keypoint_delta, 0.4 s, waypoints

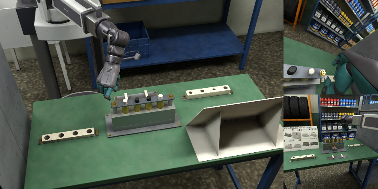R -129 824 892, -5 100 -1, -32 -2 -95, 24, tips 16 18 106, 16 78 105, 6 36 87, -9 32 79, -18 32 71. Base. Camera 1014, -1 68 74, 100 1 0

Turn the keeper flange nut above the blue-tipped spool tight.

R508471514451495495476495499t500501500i500499500m500500500r500500499l500500501 B500500500
